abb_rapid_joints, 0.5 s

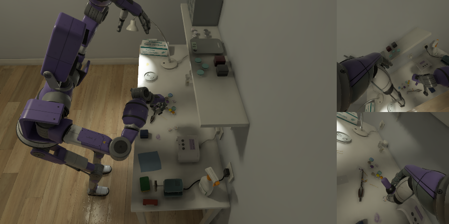R joints 99 20 -73 103 -132 78 -140, 526 61 191, 4 -6 -100, 80 59 0, 23, tips 15 27 125, 21 65 125, 4 65 125, -13 60 121. L joints 170 25 -76 69 99 -115 48, 430 109 667, -5 -1 -100, -100 0 5, 96, tips 15 12 123, 21 -106 124, 4 -106 125, -13 -107 122. Torso joints 414. Camera 525 -739 1194, 5 61 -79, 100 -5 3
T_ROB_R: MoveAbsJ [99.1,19.9,-73.3,102.5,-132.0,77.6,-139.7], vmax, fine, tool0;
T_ROB_R: g_MoveTo 23.4;
T_ROB_R: Set_thumb [15.5,27.0,124.6];
T_ROB_R: Set_index [20.6,65.2,125.2];
T_ROB_R: Set_middle [3.5,65.5,125.3];
T_ROB_R: Set_ring [-12.7,60.1,121.4];
T_ROB_L: MoveAbsJ [169.6,24.6,-76.5,68.6,98.8,-115.2,48.1], vmax, fine, tool0;
T_ROB_L: g_MoveTo 96.0;
T_ROB_L: Set_thumb [15.0,12.0,123.1];
T_ROB_L: Set_index [21.1,-105.7,124.2];
T_ROB_L: Set_middle [4.0,-106.2,125.3];
T_ROB_L: Set_ring [-12.5,-106.9,121.5];
Set_torso [413.6];

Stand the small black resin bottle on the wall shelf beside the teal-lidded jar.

T_ROB_R: MoveAbsJ [103.4,22.8,-59.5,95.8,-114.4,77.8,-136.1], vmax, fine, tool0;
T_ROB_R: g_MoveTo 8.6;
T_ROB_R: Set_thumb [14.8,41.3,121.2];
T_ROB_R: Set_index [21.1,57.4,123.2];
T_ROB_R: Set_middle [4.0,61.5,123.9];
T_ROB_R: Set_ring [-12.5,59.0,120.8];
